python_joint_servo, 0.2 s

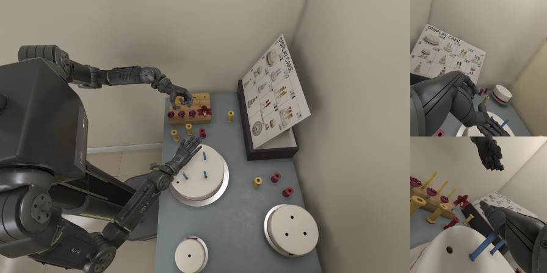R joints -6 19 -44 101 -14 -14 24, 395 31 121, 43 35 -83, 64 53 55, 24, tips 47 87 62, 22 121 81, 4 126 89, -15 122 82, -33 103 71. L joints -12 39 -5 122 83 -37 27, 424 139 311, 3 -93 -38, -100 -2 -4, 14, tips 14 -21 90, 14 -58 92, 6 -37 62, -8 -34 55, -18 -33 50. Torso joints 856. Base. Camera 445 -340 953, 4 46 -89, 97 -23 -7
right.servo_j([-0.106, 0.331, -0.762, 1.758, -0.241, -0.239, 0.424])
right.gripper.move(0.024)
right.move_thumb(0.047, 0.087, 0.062)
right.move_index(0.022, 0.121, 0.081)
right.move_middle(0.004, 0.126, 0.089)
right.move_ring(-0.015, 0.122, 0.082)
right.move_little(-0.033, 0.103, 0.071)
left.servo_j([-0.218, 0.674, -0.080, 2.122, 1.441, -0.647, 0.474])
left.gripper.move(0.014)
left.move_thumb(0.014, -0.021, 0.090)
left.move_index(0.014, -0.058, 0.092)
left.move_middle(0.006, -0.037, 0.062)
left.move_ring(-0.008, -0.034, 0.055)
left.move_little(-0.018, -0.033, 0.050)
torso.move(0.856)
base.move(0.000, 0.000, 0.000)

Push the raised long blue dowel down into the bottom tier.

right.servo_j([-0.122, 0.308, -0.741, 1.705, -0.264, -0.178, 0.421])
right.move_middle(0.004, 0.129, 0.086)
right.move_ring(-0.015, 0.121, 0.082)
right.move_little(-0.033, 0.103, 0.072)
left.servo_j([-0.216, 0.675, -0.080, 2.123, 1.439, -0.648, 0.477])
left.move_thumb(0.014, -0.020, 0.090)
left.move_index(0.014, -0.058, 0.091)
left.move_little(-0.018, -0.033, 0.049)
